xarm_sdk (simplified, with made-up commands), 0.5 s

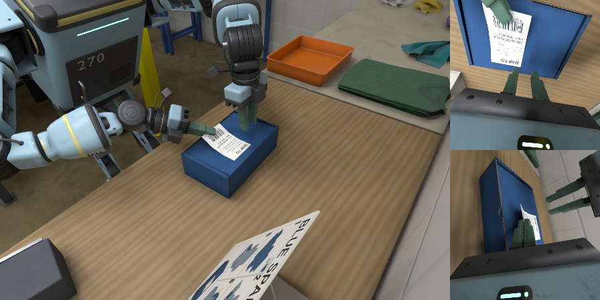R 578 6 104, 63 68 -37, 47 4 88, 0. L 663 65 143, 7 1 -100, -4 100 1, 26. Base. Camera 1024 -413 595, -50 54 -68, 75 66 -4
right.set_servo_cartesian([578.2, 6.3, 104.2, 112.7, -17.0, 130.2])
right.set_gripper_position(2)
left.set_servo_cartesian([663.2, 65.0, 143.0, 179.5, 4.2, -177.8])
left.set_gripper_position(202)
base.move(0.0, 0.0, 0.0)

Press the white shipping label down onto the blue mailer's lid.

right.set_servo_cartesian([578.5, 5.8, 104.3, 112.8, -16.9, 130.1])
right.set_gripper_position(0)
left.set_servo_cartesian([667.8, 16.3, 90.8, 179.5, 3.1, -176.1])
